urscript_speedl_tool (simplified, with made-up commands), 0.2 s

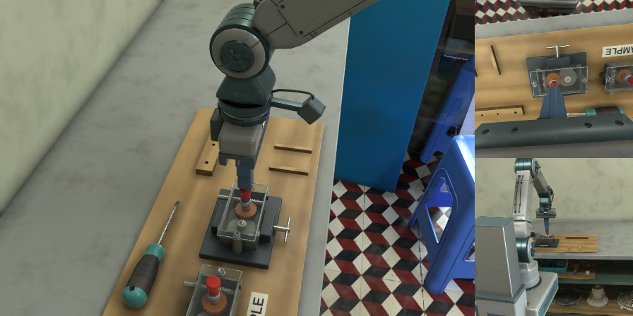R 7 508 519, 0 100 -1, -22 -1 -98, 0. Camera 1438, -1 67 74, 100 1 0

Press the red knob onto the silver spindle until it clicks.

speedl(in_tool([-0.001, 0.000, 0.009, 0.00, 0.00, 0.00]), a=5)
rq_move(255)
